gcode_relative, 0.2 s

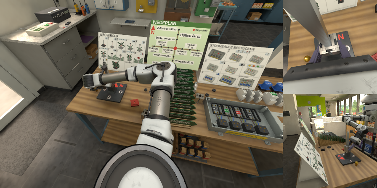R 813 209 929, 70 -16 -69, -22 -98 0, 48. Base. Camera 247 -1 1463, 65 -1 -76, -2 -100 0

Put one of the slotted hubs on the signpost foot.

G91 G1 X-0.2 Y0.3 Z-4.2 A0.0 B0.0 C0.0 S37.9
